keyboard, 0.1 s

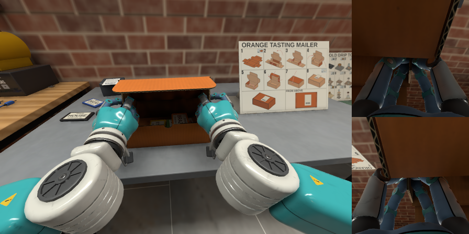R 87 139 300, -4 -3 100, -67 -74 -5, 7, tips 0 -12 123, 8 0 123, 0 9 123, -11 0 121. L -133 141 280, -12 -5 99, -63 77 -4, 2, tips 0 7 123, 7 0 124, 0 -8 123, -7 0 122. Base. Head 0 33. Camera 1045, 0 54 84, 100 0 0

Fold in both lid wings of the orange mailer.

R> d1 r1 s1 l1 z9 thumb 0 -4 1 index 6 0 0 middle 0 5 0 ring -4 0 1 L> x2 middle 0 0 -1
